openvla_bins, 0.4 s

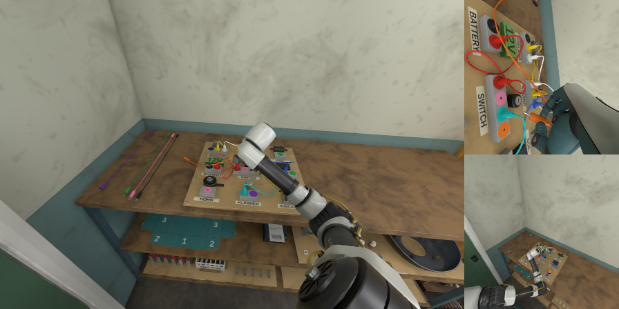R 105 -3 751, 43 51 75, -53 -53 66, 1, tips 18 35 106, 19 56 108, 6 45 63, -10 43 56, -22 42 51. Base. Head -41 34. Camera 561, 4 -80 -60

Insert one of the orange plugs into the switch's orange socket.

164 146 157 145 158 122 2 128 127 129 128 129 129 128 128 128 128 128 128 128 128 128 128 128 128 128 128
